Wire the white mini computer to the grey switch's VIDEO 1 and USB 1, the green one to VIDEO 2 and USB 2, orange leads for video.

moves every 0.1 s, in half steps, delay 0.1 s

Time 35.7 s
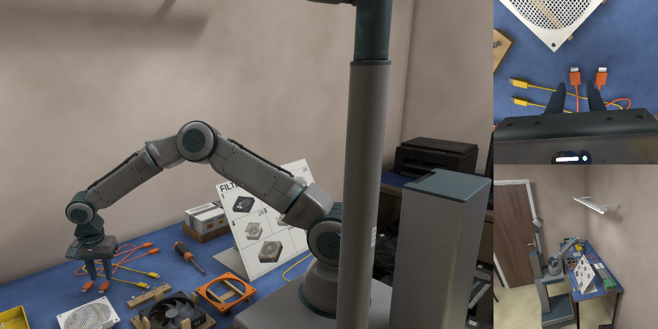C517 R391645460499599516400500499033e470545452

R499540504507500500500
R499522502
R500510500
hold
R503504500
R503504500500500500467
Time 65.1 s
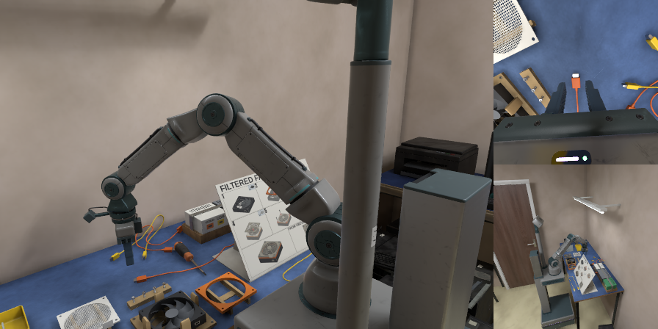C517 R409635467500600500465500594032e483529454

hold
hold
R518522506503502492500
R534546512506502485500
R535564513506502482500
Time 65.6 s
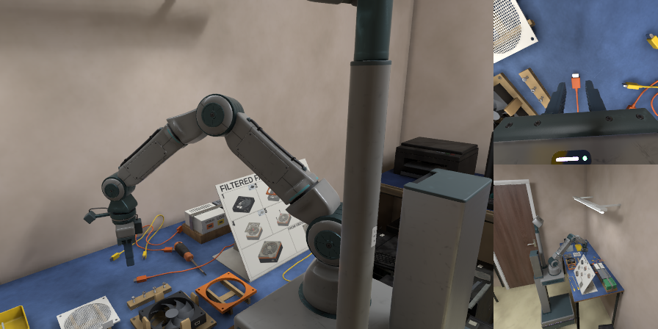C517 R411636468502600501466500594032e482530454

R527564510506504485500
R515556506504504491500
R506542502
R500524500
R502512501
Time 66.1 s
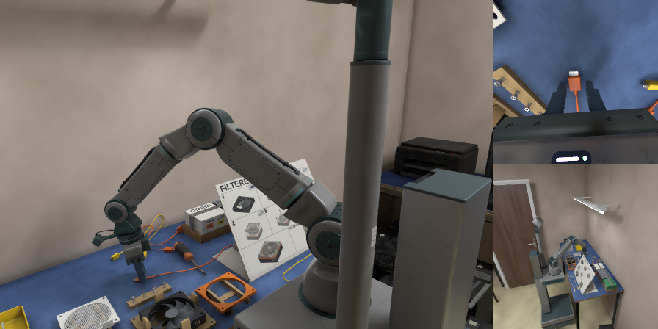C517 R416651470513599504468500595032e476537454

R500504500
hold
hold
R500504500500500500468
hold
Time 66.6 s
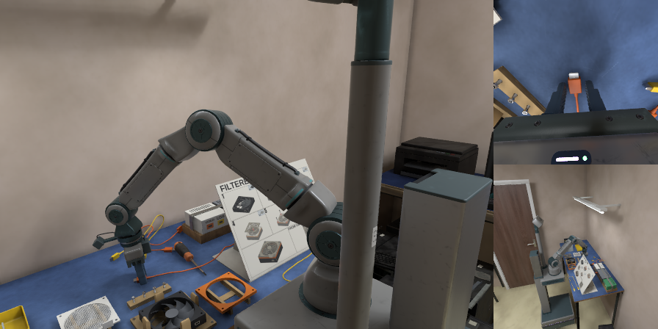C517 R417652470512599505468499595026e475538454

hold
hold
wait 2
R500474500498502499500
R500442500498506499500
R500410500500514500500
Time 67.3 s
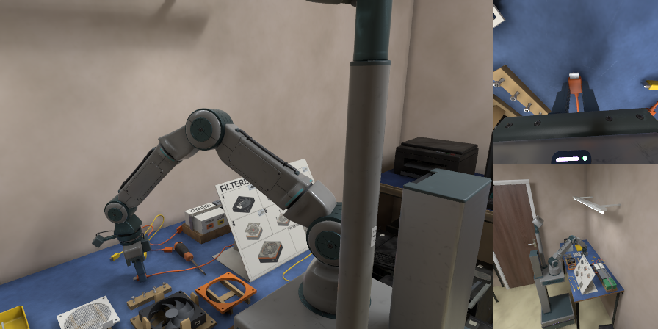C517 R416647470513599504470500595019e477535454

R503398500500524500500
R507394505500530500500
R514398515500534500500
R532414535500538500500
R551434553500540500500
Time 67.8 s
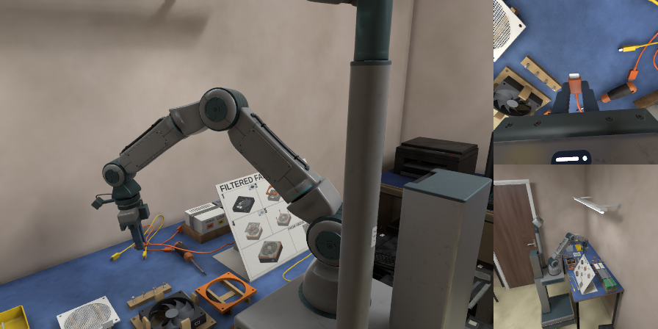C517 R420621473513599501497500600019e487523451

R563450567500542500500
R567460572500542500500
R567476575500544500500
R563498574500544500500
R544542558498542499500
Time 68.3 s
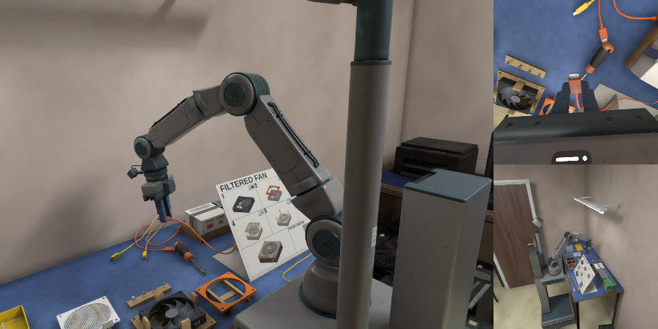C517 R437613492512599495536500593019e499516455

R526578543501542498500
R528588540501540498500
R543574543500538500500
R565546556502534501500
R576522562502532501500
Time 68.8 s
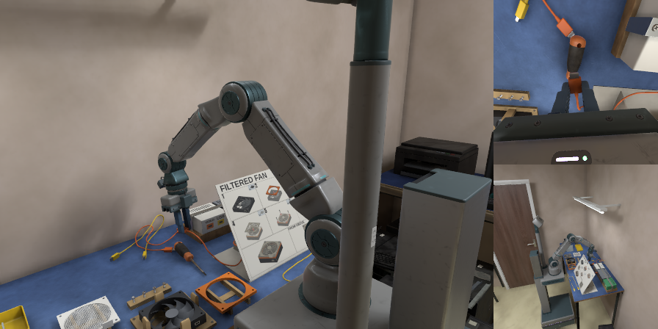C517 R448631504510599491566500575019e497522464

R582506564502526501500
R580506560500518500500
R568520549
R548534536
R523534526500500500500
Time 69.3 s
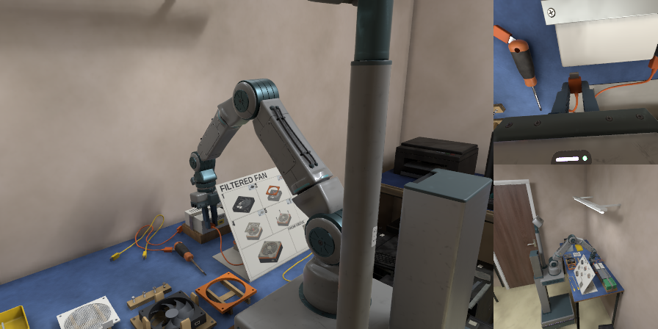C517 R466635517508599490576500565019e504521469

R505526521
R499514512
R498504506
R499498502
hold
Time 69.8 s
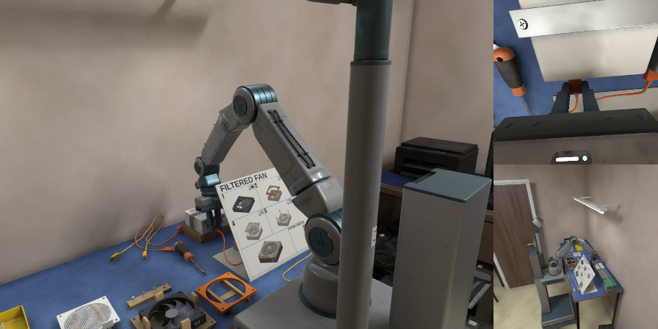C517 R467639521508599491576500565019e504525473

hold
R496500502498500499500
R494498505
R494500508498502499500
R494500508
R493500510
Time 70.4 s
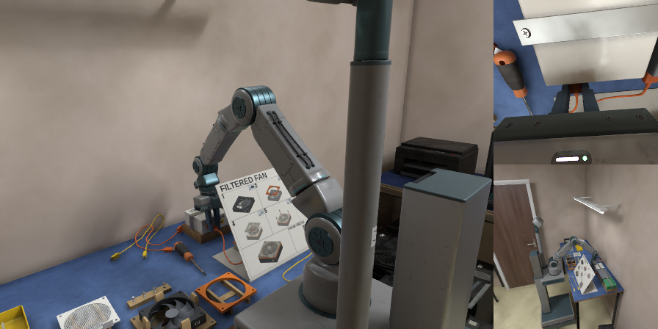C517 R466639523509599489577500564019e503526475

R490500510
R488500514
R486500517503500502500
R487500515
hold
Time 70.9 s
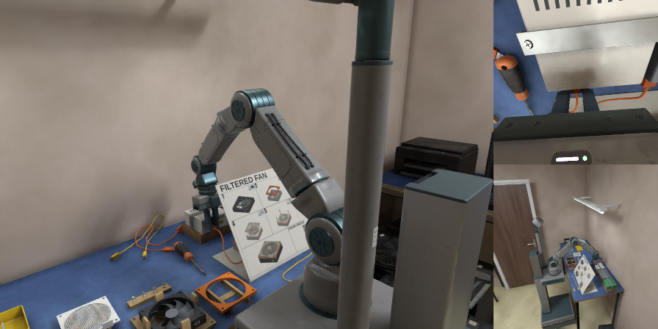C517 R465639524509599489577500564019e502528476

hold
R487500515505500503500
R483500520507500505500
R478500524
R476500527
R476500527507500507500
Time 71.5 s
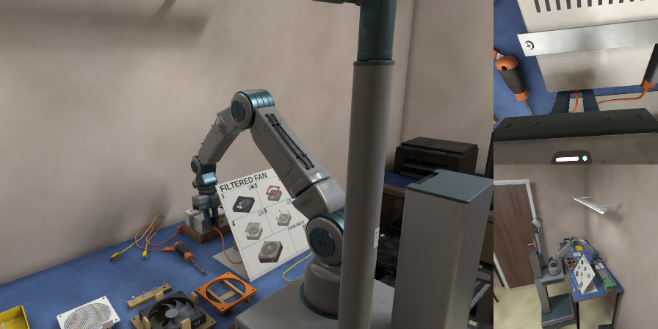C517 R465639524510599489576500565019e501529476

hold
hold
R477500525508502506500
R489500512505502503500
R500500500502502501500
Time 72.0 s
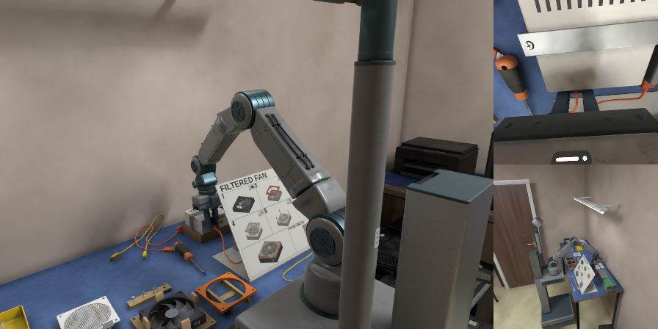C517 R465639524510599489576500565019e501529476

R502500497
hold
hold
R501498498500500500513
hold
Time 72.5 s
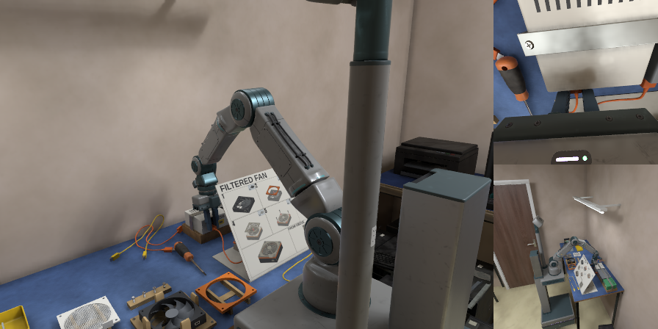C517 R465639524509599490576500564019e502527475

hold
hold
R500496500
R500472497
R495448494500502500500
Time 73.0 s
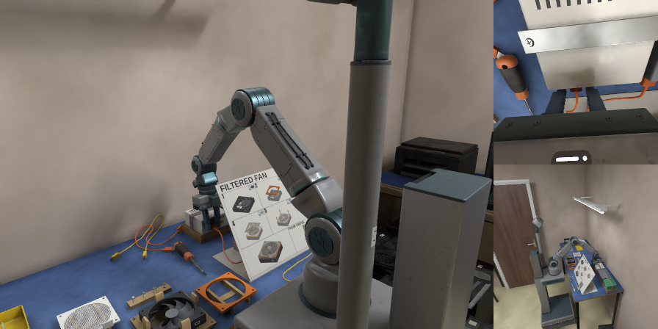C517 R465637524509599490576500564032e503526474

R475444487500516500500
R455456480502532501500
R449476481502550501500
R458490483504564501500
R463500486504570501500
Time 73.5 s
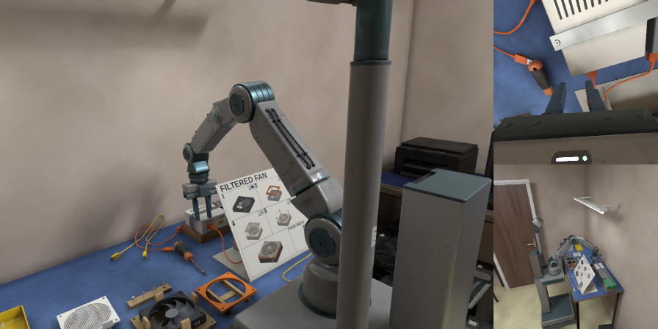C517 R456627520505599489591500541032e501523469

R465500487504570501500
R468500490504570501500
R470500491504572501500
R470500491504572498500
R470502491504570498500
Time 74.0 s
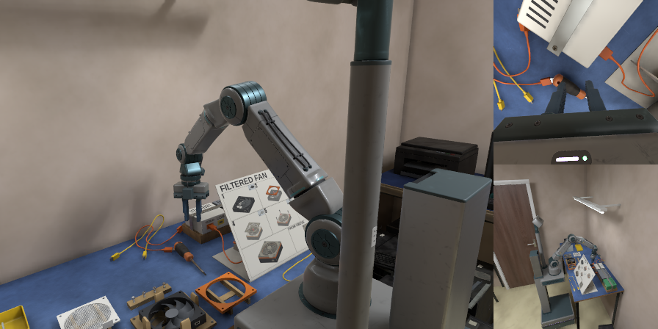C517 R447627517498600492597500477032e496523464

R471502492504570498500
R473502490504570498500
R473502490505572496500
R471506489505572496500
R471508489503570495500
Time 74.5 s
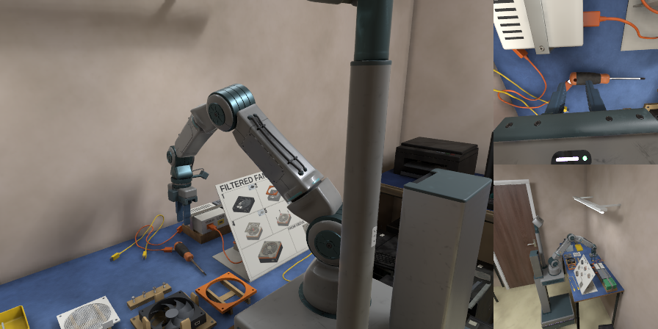C517 R439628514497600498558500419032e487525455

R470512491502570497500
R470518491502572497500
R471524489501568496500
R474526489501548496500
R477524491501526498500
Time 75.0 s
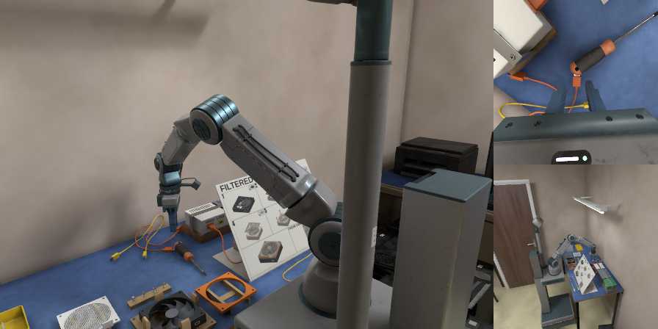C517 R432632511500600500507500400032e479531451

R486514495
R496504499500502500500
R500500500
hold
hold
hold
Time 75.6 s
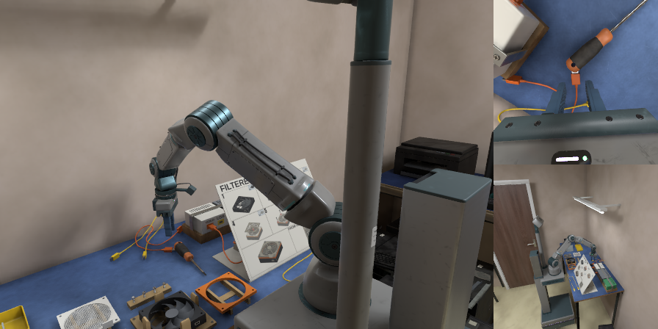C517 R429635511500600500499500400032e476534450

R489524502500502510500
R479550502499502519500
R479566502499502522500
R482564502499500522500
R490552500
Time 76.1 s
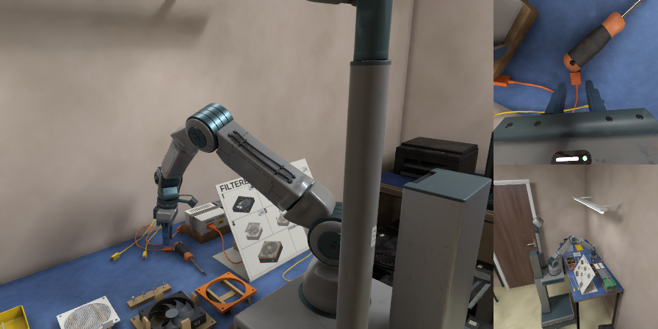C517 R426645511488599500498500400032e476536453

R497538500
R498524499
R500512500
R500506500500500500469
hold
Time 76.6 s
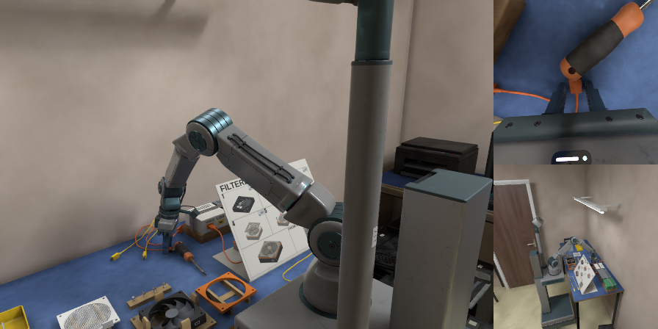C517 R425652511484599500499500400026e475539457

hold
R500506497499500502500
hold
hold
R484486498
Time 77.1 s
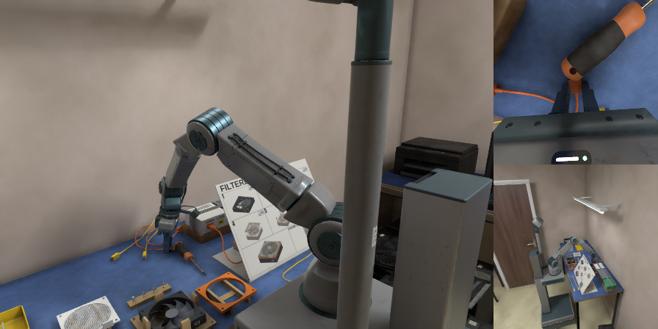C517 R425652511484599500499500400019e476539457

R470462498
R470428501
R481404499
R483394496501494498500
R477396491500488497500
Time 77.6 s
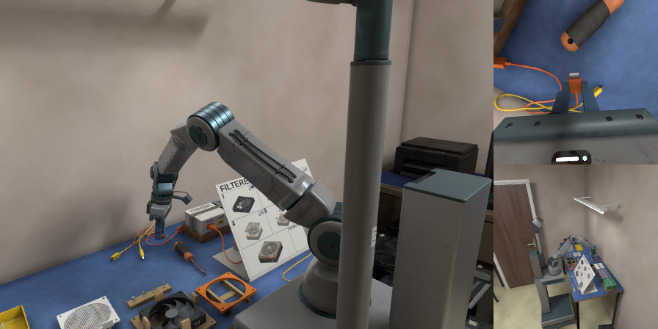C517 R419636511483599500499500400019e477535453

R470400484500482497500
R467400481500476497500
R466402478500472497500
R465402480500468497500
R468402482502466497500
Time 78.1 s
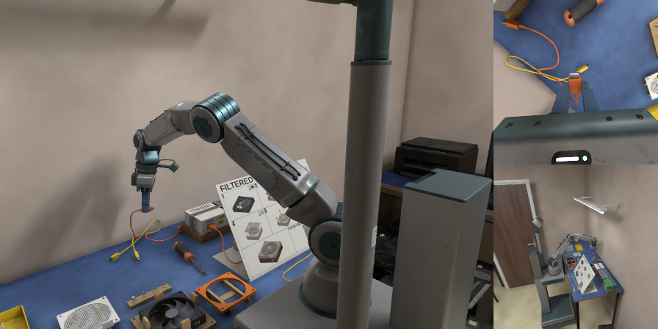C517 R410607506487599496522499403019e480529450

R473400486502466497500
R475398487500464497500
R475398490501462498500
R476398495509462504500
R476398495516462512500
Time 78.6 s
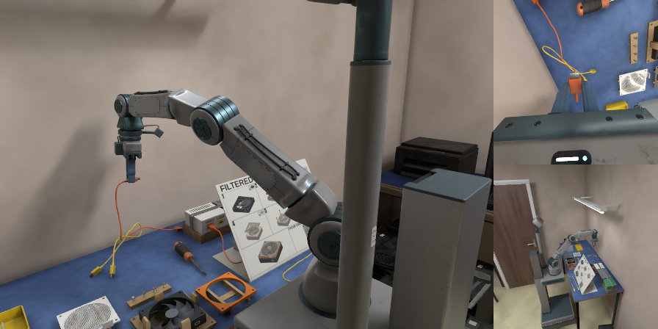C517 R403580503490599497553503415019e479532453

R476394500523460519500
R476394503530460524500
R473394503536462525500
R473392500540464526500
R472392502543466526500
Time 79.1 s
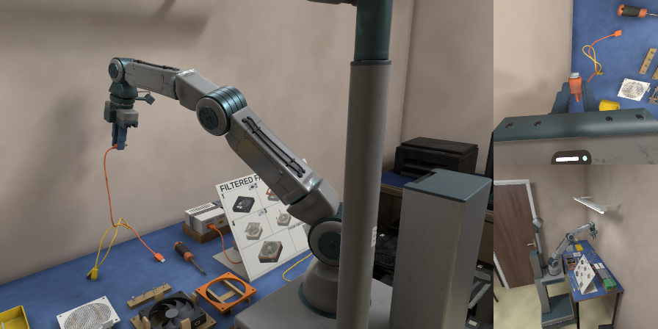C517 R397555503471595515574532441019e484525449

R473390503545468527500
R473390503547470526500
R473388503550474526500
R473386503551478524500
R474386501550480523500
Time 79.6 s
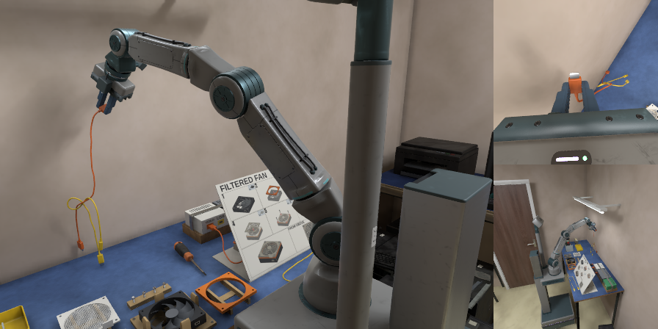C517 R389522503442569542572568488019e495513438

R474386501549484525500
R476386500547488524500
R478392499541492522500
R481402499532494520500
R484424501522498518500
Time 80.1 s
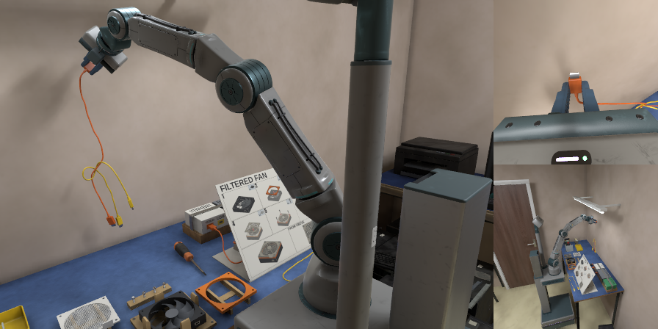C517 R384496503427540556559578522019e497511434

R490446500512500514500
R493472500
hold
hold
hold
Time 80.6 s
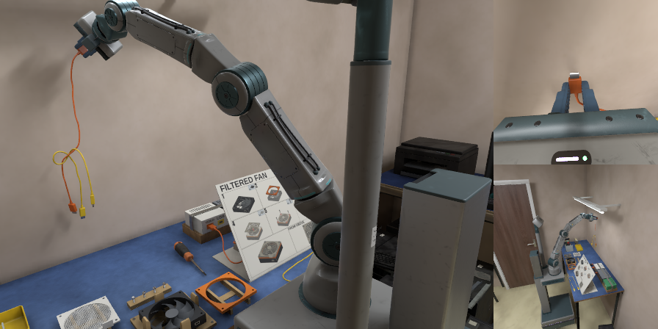C517 R382487503424529558553580528019e495512435

hold
hold
hold
R502500501
hold
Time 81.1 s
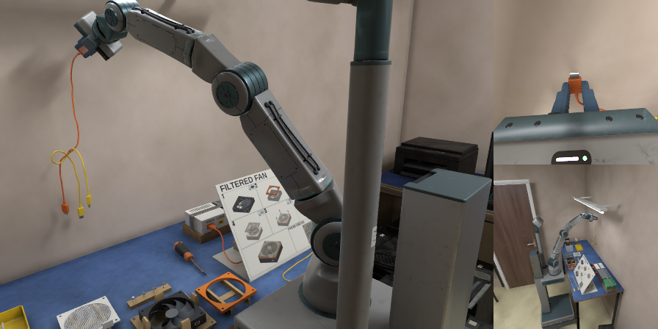C517 R382487503424529558553580528019e495512435

hold
hold
hold
hold
hold
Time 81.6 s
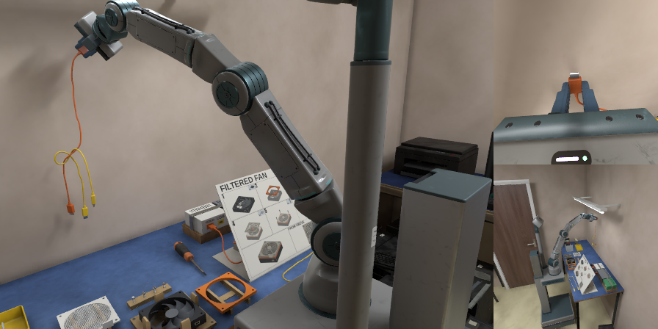C517 R382487503424530558553580528019e495512435

hold
hold
hold
hold
hold
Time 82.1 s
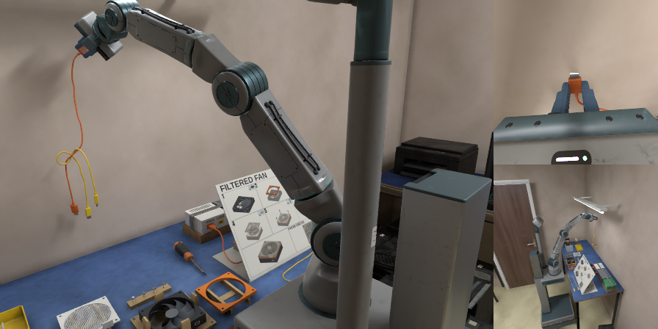C517 R382487503424530558553580528019e495512435

hold
hold
hold
hold
hold
